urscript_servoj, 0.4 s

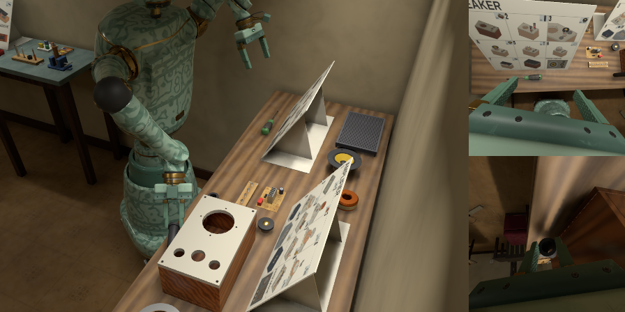R joints -53 135 11 121 -161 78 -46, 436 -454 59, 33 -58 -75, 87 49 1, 32. L joints -19 136 54 137 -98 73 53, 409 167 331, 42 -7 -90, -16 -99 0, 110. Torso joints 272. Base. Camera 972 -1092 963, -36 70 -62, 88 47 0
servoj([-0.9233, 2.3532, 0.2004, 2.1168, -2.8179, 1.3552, -0.8018]) # right
rq_move(180) # right
servoj([-0.3283, 2.3744, 0.9461, 2.3893, -1.7154, 1.2739, 0.9315]) # left
rq_move(0) # left
set_torso([0.272])
set_base([0.000, 0.000, 0.0000])

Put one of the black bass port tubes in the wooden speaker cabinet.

servoj([-0.6104, 2.2867, 0.1688, 2.1617, -2.4466, 1.3547, -0.9833]) # right
rq_move(205) # right
servoj([-0.3283, 2.3753, 0.9464, 2.3891, -1.7155, 1.2739, 0.9322]) # left
set_base([0.000, 0.000, 0.0001])
